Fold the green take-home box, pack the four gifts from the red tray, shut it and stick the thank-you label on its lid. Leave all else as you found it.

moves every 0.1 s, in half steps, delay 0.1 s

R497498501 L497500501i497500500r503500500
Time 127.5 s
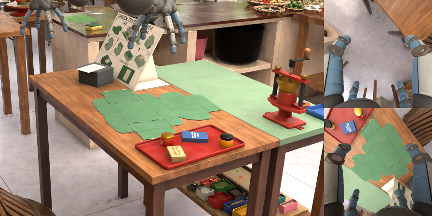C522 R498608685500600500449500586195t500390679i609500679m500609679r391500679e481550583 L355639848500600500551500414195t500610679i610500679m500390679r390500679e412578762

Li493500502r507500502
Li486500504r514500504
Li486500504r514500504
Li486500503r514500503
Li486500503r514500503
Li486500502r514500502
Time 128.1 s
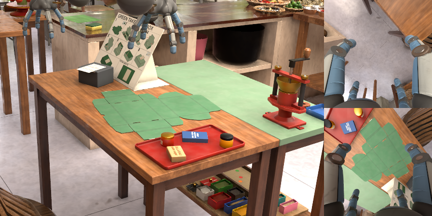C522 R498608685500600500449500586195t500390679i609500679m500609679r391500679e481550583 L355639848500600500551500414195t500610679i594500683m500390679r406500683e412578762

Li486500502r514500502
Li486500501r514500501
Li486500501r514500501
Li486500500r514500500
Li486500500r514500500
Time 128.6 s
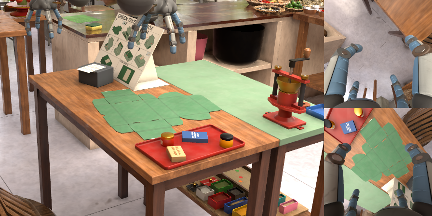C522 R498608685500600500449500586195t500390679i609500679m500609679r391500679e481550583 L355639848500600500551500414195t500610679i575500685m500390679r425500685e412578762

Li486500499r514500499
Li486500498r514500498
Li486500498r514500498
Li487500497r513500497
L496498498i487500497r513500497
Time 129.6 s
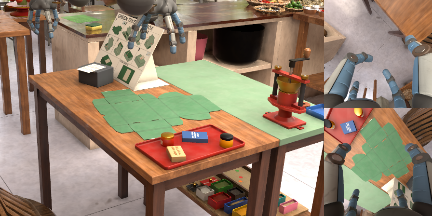C522 R498608685500600500449500586195t500390679i609500679m500609679r391500679e481550583 L354639848500600500551500414195t500610679i534500679m500390679r465500680e412578762

Rt500515505i486500504m500486504r514500504 Li488500494
Rt500521507 Li488500494
Rt500521506i486500504m500486504r514500504 Li489500493
Rt500521504i486500503m500486503r514500503 Li489500493
Rt500521503i486500502m500486502r514500502 Li489500493
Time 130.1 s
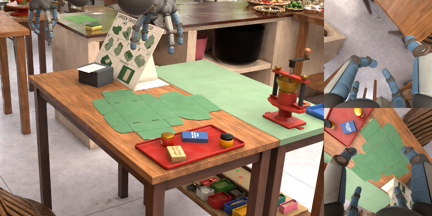C522 R498608685500600500449500586168t500409685i596500683m500596683r404500683e481550583 L354639848500600500551500414195t500610679i514500670m500390679r468500679e412578762

Rt500518502i486500502m500488502r512500502 Li490500492
Rt500513500i486500501m500491500r509500500 Li490500492
Rt500508499i486500501m500493500r507500500 Li491500492
Rt500506499i486500501m500495500r505500500 Li491500491
Rt500507498i486500500m500495499r505500499 Li491500491
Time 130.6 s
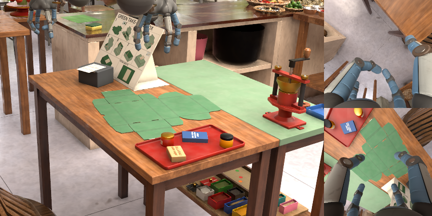C522 R498608685500600500449500586125t500434687i575500685m500579685r421500685e481550583 L354639848500600500551500414195t500610679i499500658m500390679r468500679e412578762

Rt500508497i486500499m500495499r505500499 Li492500491
Rt500508497i486500499m500496499r504500499 Li492500491
Rt500509497i486500498m500496499r504500499 Li493500490
Rt500509496i487500498m500496499r504500499 Li493500490
R496498500t500509496i487500497m500496499r504500499 Li493500490
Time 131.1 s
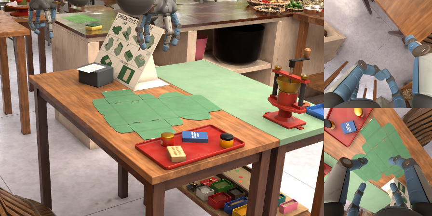C522 R498608685500600500449500586107t500446683i554500685m500572683r428500683e481550583 L354639848500600500551500414195t500610679i486500644m500390679r468500679e412578762

R494496499i487500497m500496499r504500499 Li494500490
Ri487500497m500496499r504500499 Li494500490
Ri487500496m500496499r504500499 Li495500490
Ri487500495m500496498r504500498 Li495500489
Ri488500495m500496499r504500499 Li496500490
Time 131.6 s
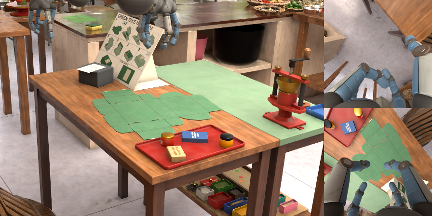C522 R497607685500600500449500586092t500455679i535500680m500566682r434500682e481550583 L354639848500600500551500414195t500610679i477500629m500390679r468500679e412578762

Ri488500494m500496498r504500498 Li498500492 B500498501
Ri488500494m500496498r504500498 Li499500494 B499492503
Ri489500494 Li500500495 B498483506
Ri489500493 L500496496i500500495 B496474510
Ri489500493 B495466513
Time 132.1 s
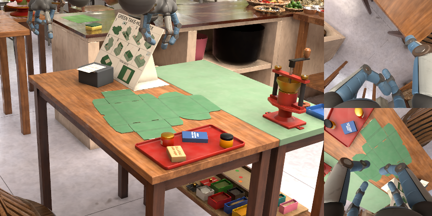C522 R498607684500600500448500585085t500455679i516500671m500560679r440500679e483550581 L354639845500600500552500415195t500610679i474500617m500390679r468500679e412578760

Ri489500493 B495460515
Ri490500492 B494454517
Ri490500492 B493448520
Ri491500492 B493443522
Ri491500491 B493440524
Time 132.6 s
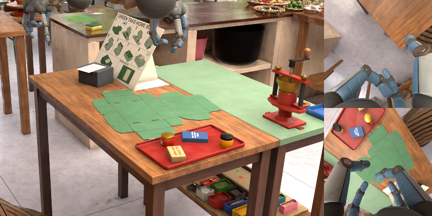C522 R506607673500600500443500582085t500455679i501500660m500560679r441500679e497550569 L352639825500600500557500418195t500610679i474500614m500390679r468500679e416578744

Ri491500491 B493438524
Ri492500491 B493436524
Ri492500491 B493436524
Ri493500490 B492437525
Ri493500490 B492439524
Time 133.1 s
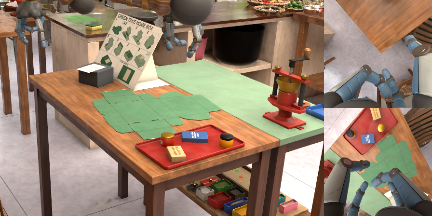C522 R520607658500600500436500577085t500455679i488500647m500560679r440500679e520550554 L353639795500600500565500424195t500610679i474500614m500390679r468500679e423578720

Ri493500490 B493442522
Ri494500490 B494447520
Ri494500490 B494452518
Ri495500489 B495458516
Ri495500489 B495465514
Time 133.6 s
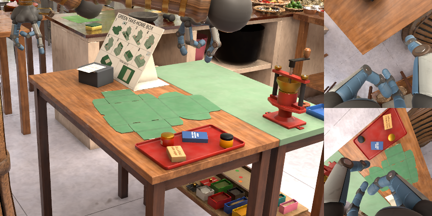C522 R533607645500600500430500571085t500455679i478500632m500560679r440500679e541550542 L355638769500600500571500429195t500610679i474500614m500390679r468500679e431578700

Ri497500491 B496473511
Ri498500493 B497481507
Ri500500495 B499489504
Ri500500495
Ri501500496
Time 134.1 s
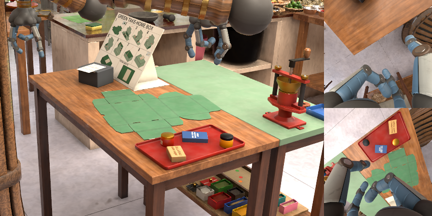C522 R539607640500600500427500569085t500455679i473500619m500560679r440500679e551550538 L357638758500600500573500432195t500610679i474500614m500390679r468500679e435578692

Ri501500496
hold
hold
hold
hold
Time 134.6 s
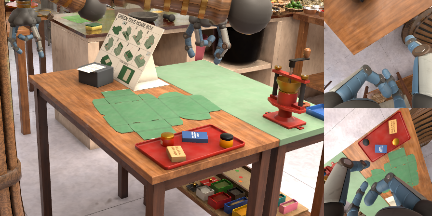C522 R539607641500600500427500568085t500455679i474500613m500560679r440500679e551550538 L357639758500600500573500432195t500610679i474500614m500390679r468500679e436578691

hold
hold
hold
hold
L495498502502500501500
L494498504e495514496
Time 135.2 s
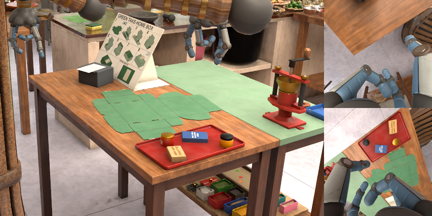C522 R539607641500600500427500568085t500455679i474500613m500560679r440500679e551550538 L357639758500600500573500432195t500610679i474500614m500390679r468500679e436578691

L493496505503498504500e492520494
L491496509503498504500e495520493
L490496511505498504500e492522494
L488496512506498505500e489530490
L489494514506498505500e486534489
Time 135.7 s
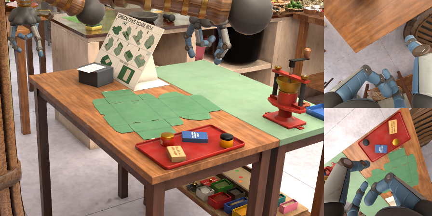C522 R539607641500600500427500568085t500455679i474500613m500560679r440500679e551550538 L355638760497600503574504433195t500610679i474500614m500390679r468500679e434583690

L489494514506498505500e484538488
L490494515506498505500e480542486
L492494516508498506500e479544483
L494494517508500506500e477546482
L497494516508500506500e474550481
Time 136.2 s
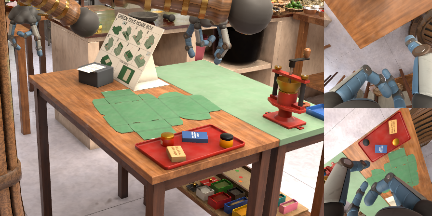C522 R539607641500600500427500568085t500455679i474500613m500560679r440500679e551550538 L353636764491599509575513435195t500610679i474500614m500390679r468500679e429593687

L498494517507500508500e470550479
L501496516507500508500e469550476
L505500513508502506500e466552474
L508502511508504506500e462554473
L513504511508504506500e459552471
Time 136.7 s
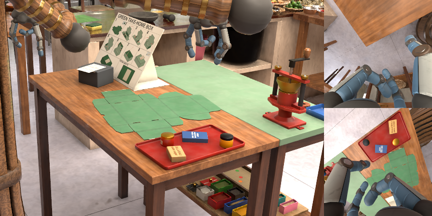C522 R539607641500600500427500568085t500455679i474500613m500560679r440500679e551550538 L353635769483597515573522436195t500610679i474500614m500390679r468500679e421607681

L516508508506504505500e457550470
L521512503505506504500e455550469
L522514500505508504500e453548468
L523514498505506504500e450546469
L523508498507504503500e450542471
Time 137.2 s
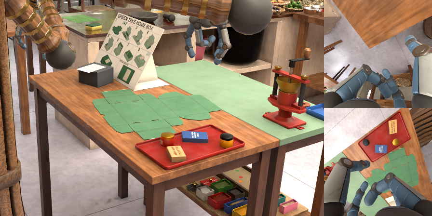C522 R539607641500600500427500568085t500455679i474500613m500560679r440500679e551550538 L358637771478595521568530434195t500610679i474500614m500390679r468500679e408621673

L523496502513502504500e447540472
L526484506517502502500e446536474
L531482504518502500500e445534476
L537488498519504498500e444532473
L540494491517504497500e446530469
